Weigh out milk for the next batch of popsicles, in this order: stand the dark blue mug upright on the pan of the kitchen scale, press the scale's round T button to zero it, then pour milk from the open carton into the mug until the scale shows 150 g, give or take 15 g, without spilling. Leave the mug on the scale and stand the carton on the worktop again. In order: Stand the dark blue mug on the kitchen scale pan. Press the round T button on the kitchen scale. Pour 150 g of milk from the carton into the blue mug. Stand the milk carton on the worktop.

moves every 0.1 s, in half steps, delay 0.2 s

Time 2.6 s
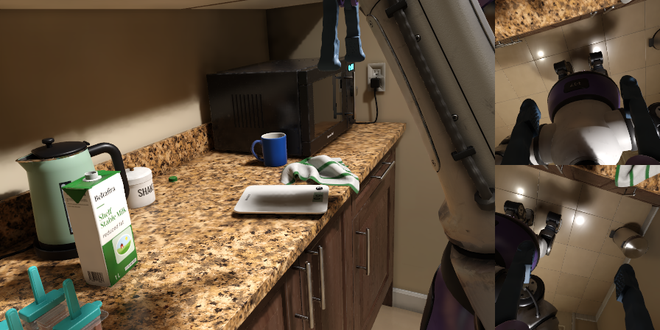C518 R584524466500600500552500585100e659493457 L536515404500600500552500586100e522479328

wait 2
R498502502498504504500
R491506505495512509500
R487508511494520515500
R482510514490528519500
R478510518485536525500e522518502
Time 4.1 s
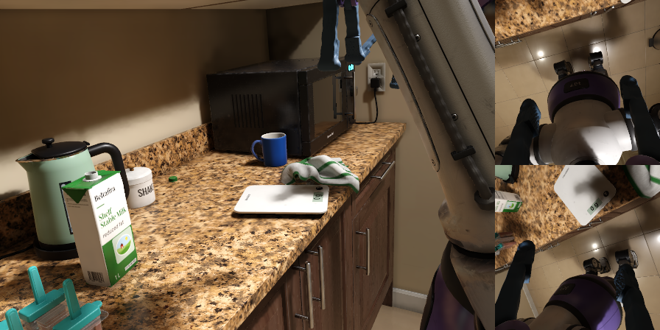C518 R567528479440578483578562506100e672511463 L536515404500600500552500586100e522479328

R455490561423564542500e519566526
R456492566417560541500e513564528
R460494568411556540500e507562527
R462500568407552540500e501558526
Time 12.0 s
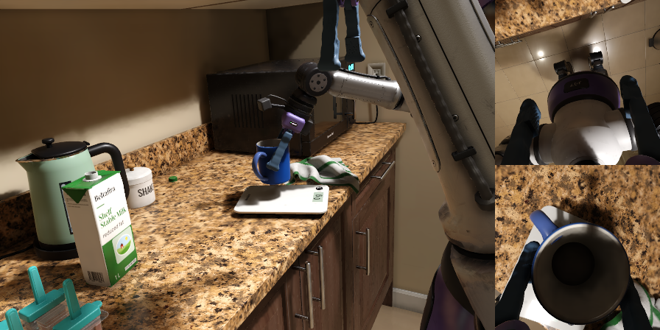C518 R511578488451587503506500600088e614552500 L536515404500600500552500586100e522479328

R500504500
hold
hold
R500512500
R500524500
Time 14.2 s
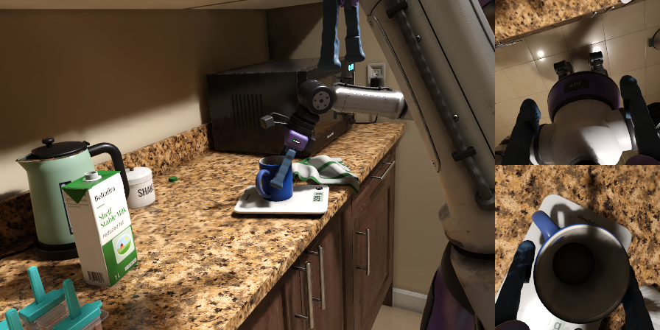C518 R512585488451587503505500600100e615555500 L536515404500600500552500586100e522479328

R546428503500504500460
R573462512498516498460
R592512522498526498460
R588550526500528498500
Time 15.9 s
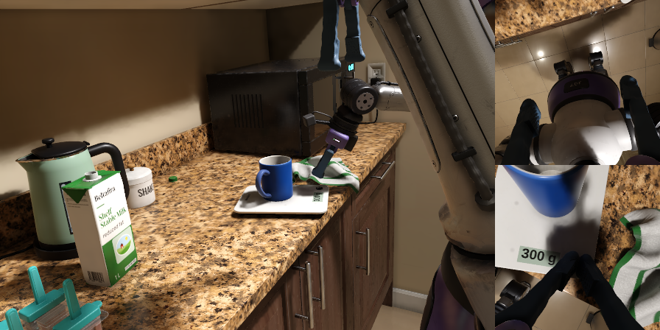C518 R539591494455588513528500596000e642555497 L536515404500600500552500586100e522479328

R500528500
R500518500
hold
R500506500
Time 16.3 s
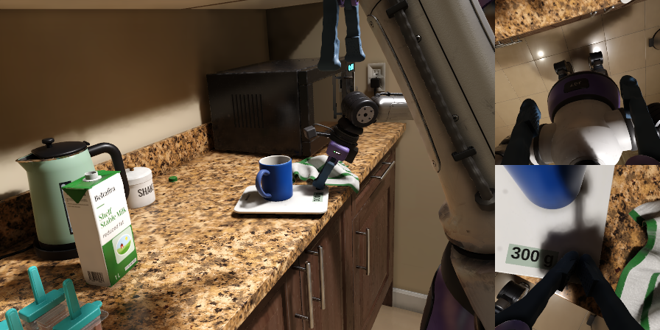C518 R539597495455588513528500596000e643556496 L536515404500600500552500586100e522479328

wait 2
R500490500
R498472496500500500510
R490446481500500502510
R478432459501502506540e469484509
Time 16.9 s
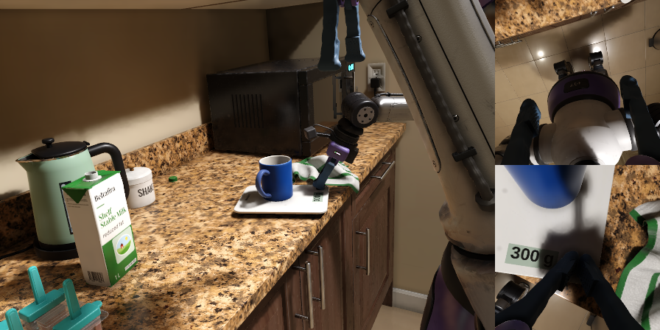C518 R539595495455588513528500596000e642556496 L536515404500600500552500586100e522479328

R461452431505502511500e452488513
R446482407505502513540e432498515
R439498397504502515540e414504513
R437496398504504515540
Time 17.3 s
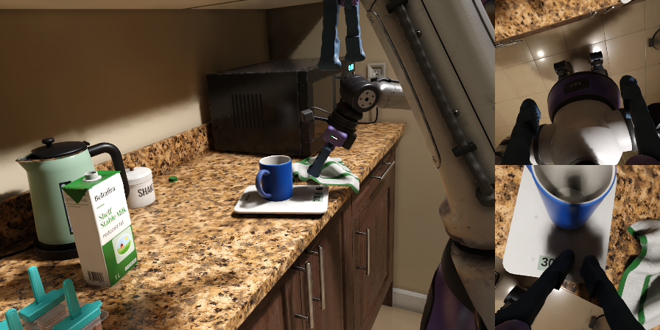C518 R532584483450585516529499596014e632554499 L536515404500600500552500586100e522479328

R431496402504504515540
R422498407504502517540
R413498416506502517534
R408496423506502517500e375502468
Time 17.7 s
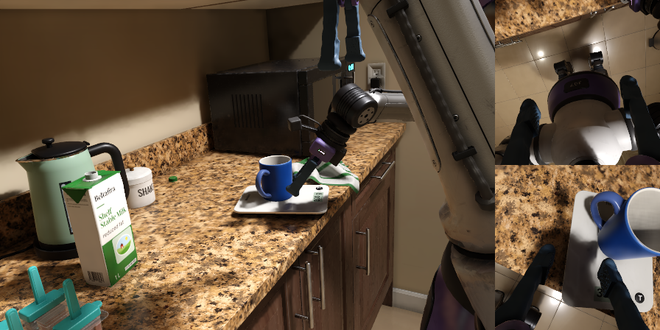C518 R517583460441578520532499595079e606556499 L536515404500600500552500586100e522479328

R403496429504502517500e386502461
R400496437504502517500e393504452
R396498442506502517500e401506447
R393496446506502517500e412506444
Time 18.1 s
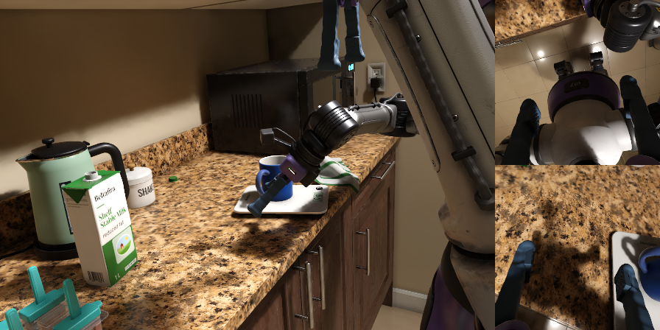C518 R496583443433569525534499594100e579556490 L536515404500600500552500586100e522480328

R393496448504502517500e417504436
R391498448504502517500e421504431
R391498448506502517500
R393496448506502517500
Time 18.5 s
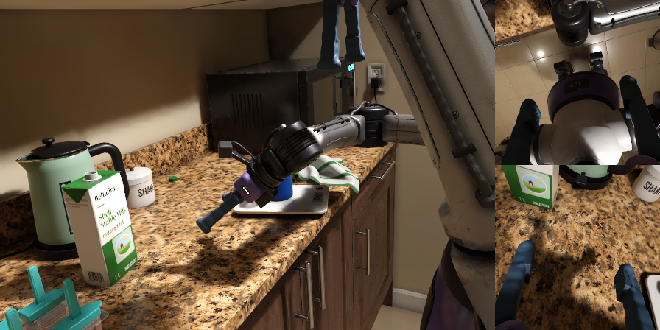C518 R472582431425560529536500593100e560557476 L536515404500600500552500586100e522480328

R401496453504502515500
R410498458505502513500e452502424
R433498470505502511500e468498442
R460498483503500508500e482496466
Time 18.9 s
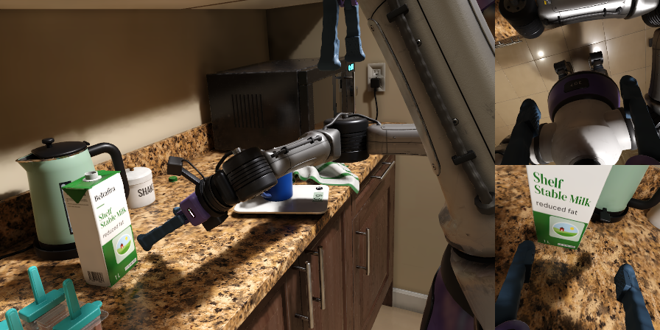C518 R449581419420550533538500593100e546559457 L536515404500600500552500586100e522479328

R482502496e493502487
hold
hold
R500500502
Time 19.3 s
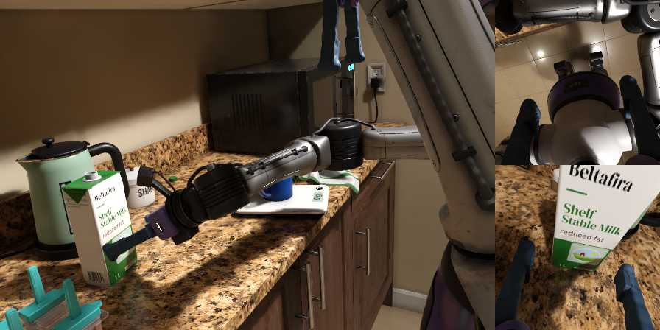C518 R441581415418545534538500592100e544558452 L536515404500600500552500586100e522479328

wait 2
R500500502
R500498504
hold
R500500500
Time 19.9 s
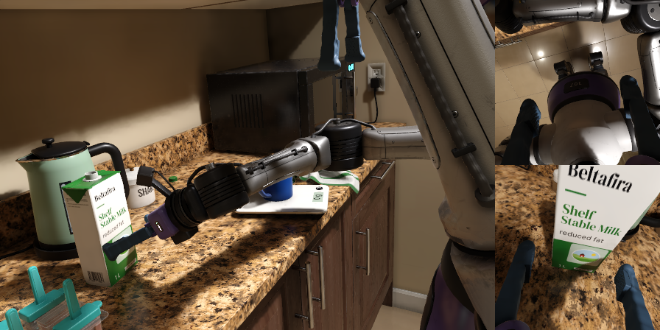C518 R441581416418545534538500592100e544559453 L536515404500600500552500586100e522479328

hold
hold
R489502509500498500500
R476506517500496502500
R463516522500496502500
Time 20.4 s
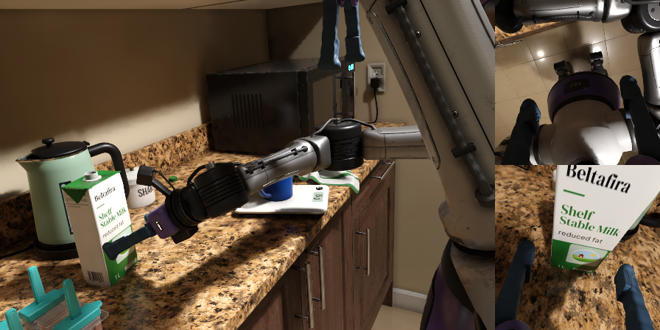C518 R440581416417545533537500593100e544559453 L536515404500600500552500586100e522479328

R455522521
R462520516
R475514509
R487506505
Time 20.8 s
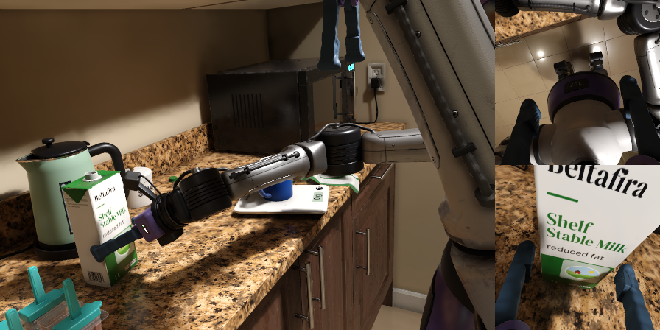C518 R432585421416545532536500593100e543561450 L536515404500600500552500586100e522479328

hold
hold
R500500500500498500484
hold
hold
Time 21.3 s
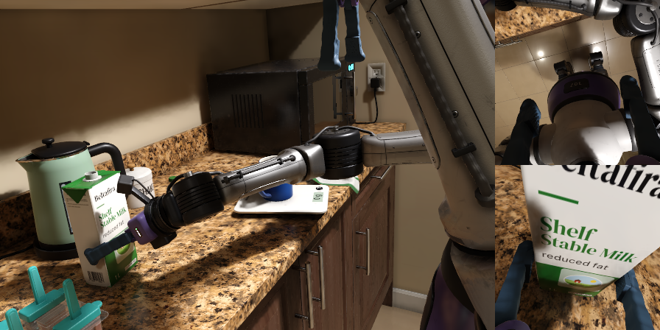C518 R430586421416545532536500593100e542561449 L536515404500600500552500586100e522479328

hold
hold
hold
hold
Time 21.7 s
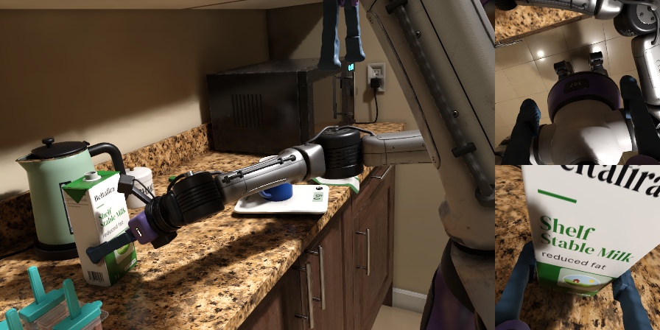C518 R430586421416544531535500594090e543562449 L536515404500600500552500586100e522479328

R500500500502500500494
R502498498502502500500
R509494495
R519492490500504500500e500490504
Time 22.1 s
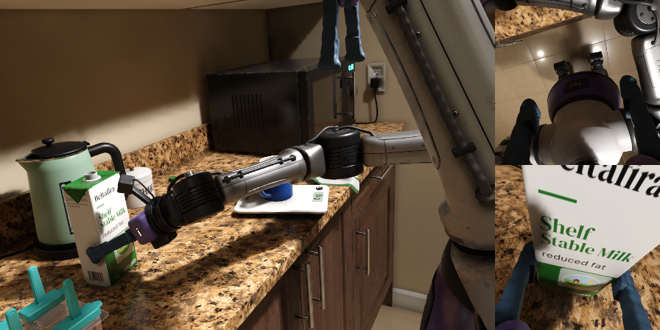C518 R430586421416544531535500594089e543562449 L536515404500600500552500586100e522479328

R532492483500508500500e503492506
R543494477500510500500e502496504
R547496475500510500500
R545494477500510500500
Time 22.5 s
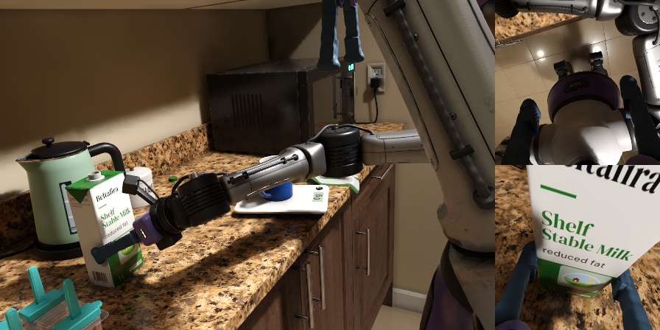C518 R436585419418544535539500592088e543561450 L536515404500600500552500586100e522479328

R539494478500508500500
R530500481502506500500
R521504488
R513504493
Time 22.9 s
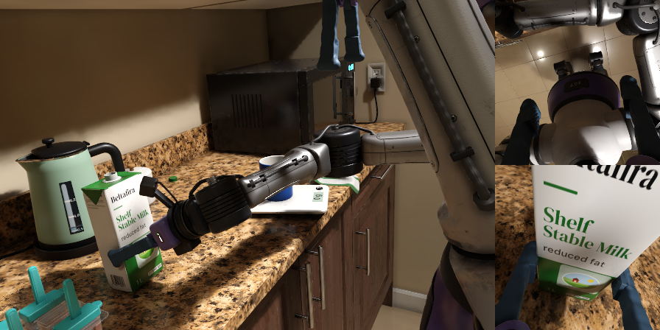C518 R445585414420544541546500589088e543561450 L536515404500600500552500586100e522479328

hold
R502500500
hold
hold
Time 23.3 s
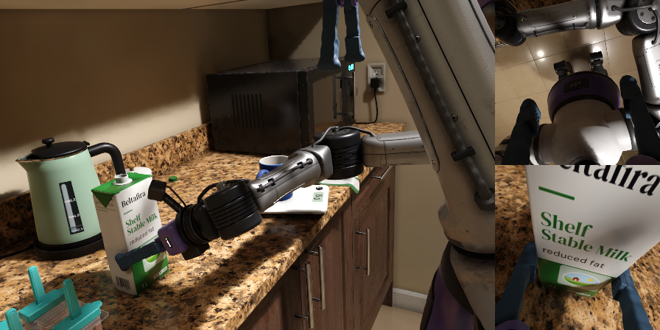C518 R447585412420544542546500589088e543562450 L536515404500600500552500586100e522479328

R500502500500500500512
hold
hold
hold
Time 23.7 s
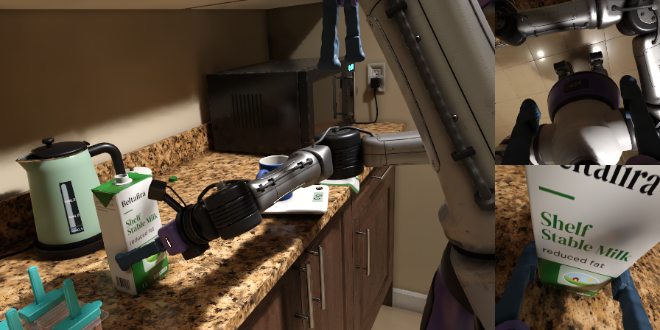C518 R447585413420544541547501589088e543562450 L536515404500600500552500586100e522479328

hold
hold
hold
hold
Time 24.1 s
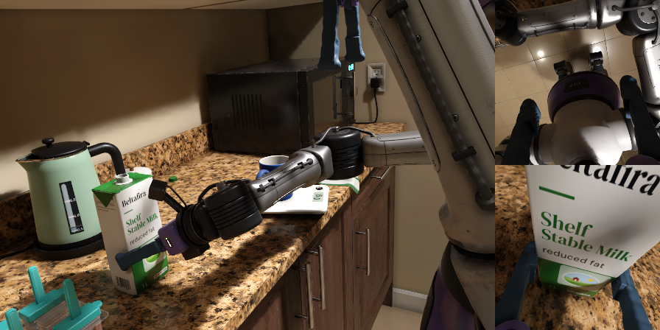C518 R447586413420544541546501589096e543562450 L536515404500600500552500586100e522479328

R508494497
R519488490
R531474491500492498500e509484523
R541456497500478496500e522470551
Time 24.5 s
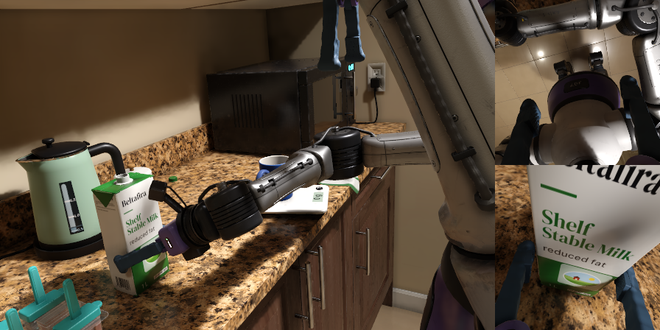C518 R448585412420544542546500589100e543562451 L536515404500600500552500586100e522479328

R539448512501462494500e543468581
R523450531501446490500e560470595
R508458539503440490500e568476592
R504472533503438490500e564482576
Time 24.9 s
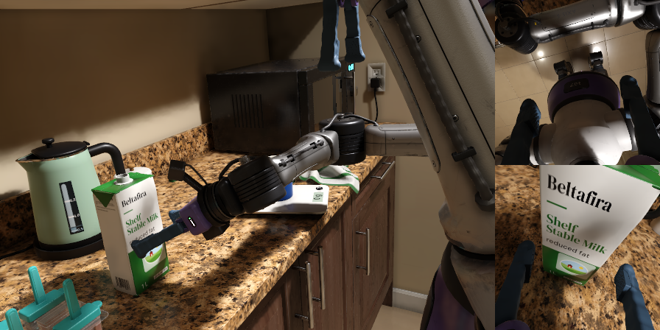C518 R456576413415547524526498597100e552555467 L536515404500600500552500586100e522480328

R503482525501442490500e554484556 Le498496500
R502490520501448492500
R500496516501454494500
R500498514501460494500
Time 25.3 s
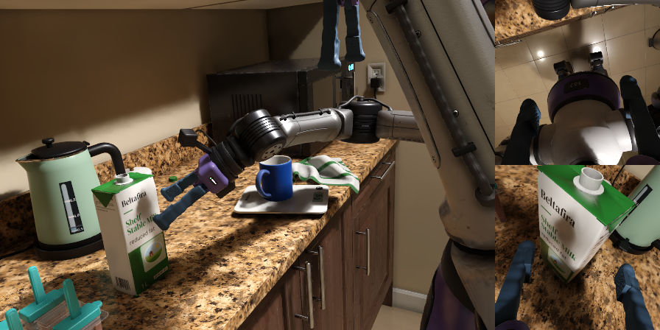C518 R457570419417554486481496598100e564552480 L536515404500600500552500586100e522479328

R501500512501462494497
R501504510501462494500
R501504510501460494500
R501504510503458494500
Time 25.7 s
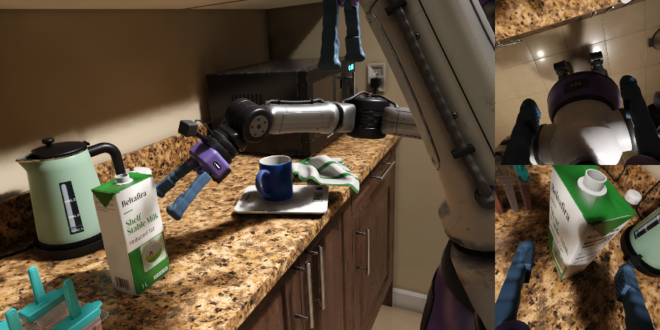C518 R457570423427557462452497588099e566553481 L536515404500600500552500586100e522479328

R503504510503462494500
R503502508501468494500
R501502506500480496500
R500502500500492500500
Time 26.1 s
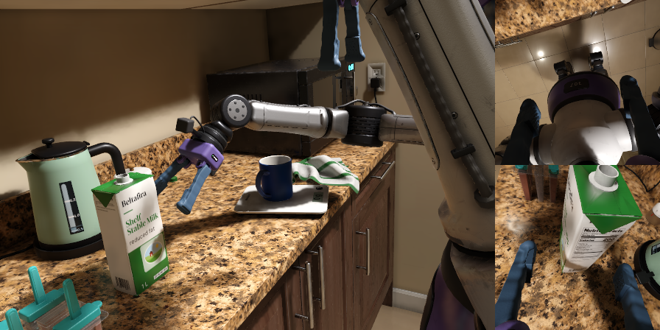C518 R458570425444561444429500570097e562557478 L536515404500600500552500586100e522479328

hold
hold
hold
R491500493496494504500
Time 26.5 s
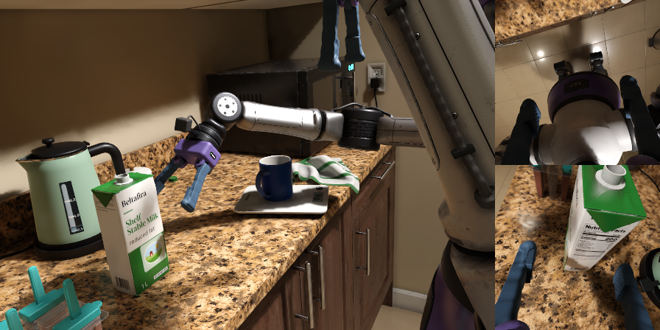C518 R458571425448561440424500565097e561558477 L536515404500600500552500586100e522479328

R478502483487488509500
R459508471478480516500
R448510462474476519490
R453516454478480516500
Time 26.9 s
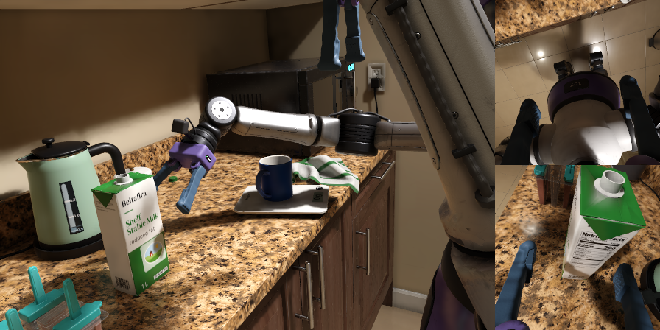C518 R453571422451552430418501558097e556563471 L536515404500600500552500586100e522479328

R465518456487488511483
R476514465493496505500
R483512474498500502476
R492508485
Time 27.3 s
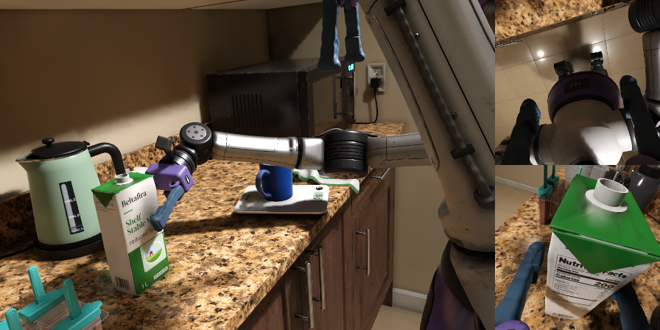C518 R444574413456539419412500548080e548567458 L536515404500600500552500586100e522479328

R496502496
hold
hold
hold
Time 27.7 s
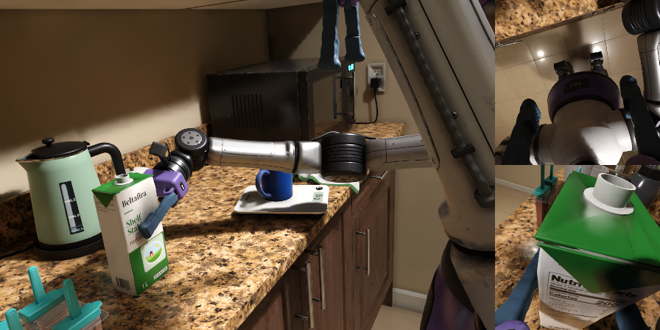C518 R443575411455538419413500549059e547567456 L536515404500600500552500586100e522479328

R500486498
R502470502e501478508
R508444517504502504500
R518432540509506509500
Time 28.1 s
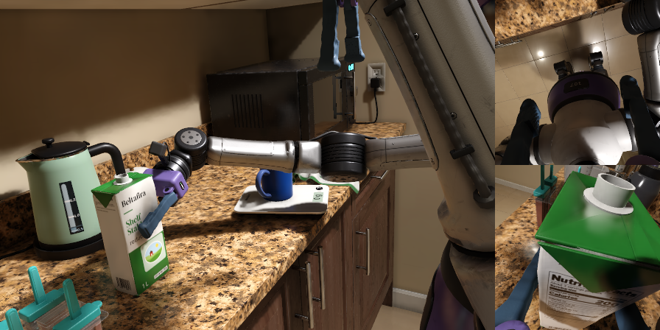C518 R443573411455539419413500549059e547565457 L535515404500600500552500586100e522479328

R529444568515512514500
R534464590520516518500
R537476599522516521500e568496578
R539476597520516522500e568494572
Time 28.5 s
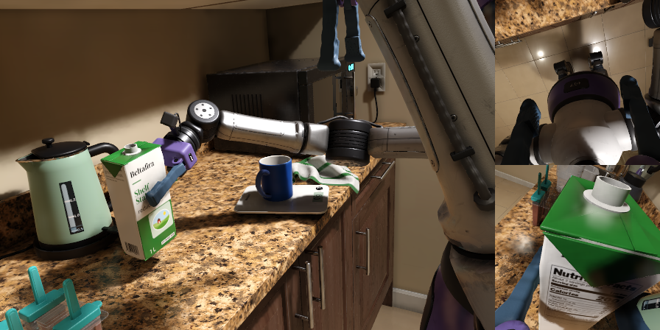C518 R448562425445542428418486555059e555562470 L536515404500600500552500586100e522479328

R540476595520516520500
R539478597522514521500
R541482597522514521500
R546484596520516520500e574504544
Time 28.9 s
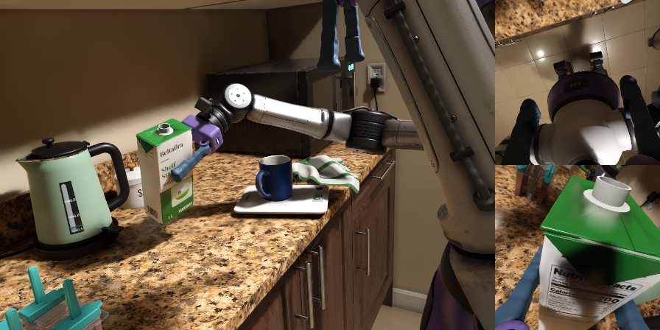C518 R457558447430543443429464560059e571561485 L536515404500600500552500586100e522479328

R548488594518514518500e576504539
R550494592518514518500e579504535
R552498590520514518500
R554500591518514518500
